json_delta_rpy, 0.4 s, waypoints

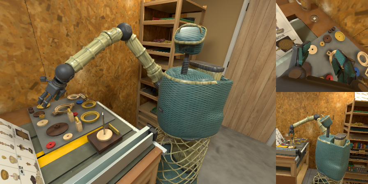R 900 -111 1038, 54 -34 -77, -52 -85 0, 76. Base. Camera 658 668 1401, -34 -84 -41, -93 36 4

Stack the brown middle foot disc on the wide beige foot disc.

{"arm": {"position": {"x": 104.5, "y": -99.7, "z": -28.7}, "rotation": {"roll": -0.2, "pitch": -0.5, "yaw": -11.7}}}
